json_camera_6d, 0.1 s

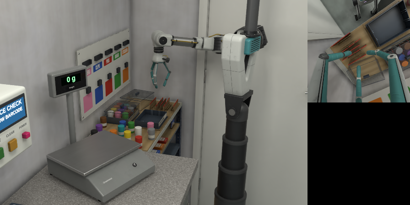R 30 -109 2327, 0 94 35, -99 6 -16, 58, tips 0 -34 200, 31 18 200, -31 18 200. Base. Camera 878, 0 -94 -35
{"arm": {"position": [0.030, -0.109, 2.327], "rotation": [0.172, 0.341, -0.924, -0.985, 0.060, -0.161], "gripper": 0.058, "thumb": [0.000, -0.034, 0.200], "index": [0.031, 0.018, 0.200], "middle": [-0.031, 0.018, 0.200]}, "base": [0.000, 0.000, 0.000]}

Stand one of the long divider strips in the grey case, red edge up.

{"arm": {"position": [0.030, -0.092, 2.347], "rotation": [0.016, 0.344, -0.939, -1.000, 0.002, -0.016], "gripper": 0.036, "thumb": [0.000, -0.021, 0.200], "index": [0.020, 0.012, 0.200], "middle": [-0.020, 0.012, 0.200]}, "base": [0.000, 0.000, 0.000]}
